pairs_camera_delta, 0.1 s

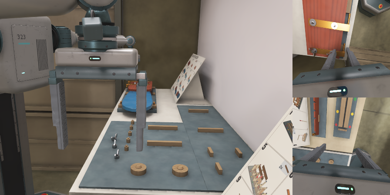R -82 80 432, -1 97 24, -100 -2 2, 128. L -111 -134 1682, -1 97 24, -97 5 -25, 43. Base. Camera 360, 2 -97 -24

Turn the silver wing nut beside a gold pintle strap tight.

R: position x=+0 y=+0 z=+0 | L: position x=+1 y=-7 z=+30 rotation rx=+0.1 ry=-4.1 rz=-0.4 grip=-1 | base forward=+0 left=+0 turn_left=+0.0
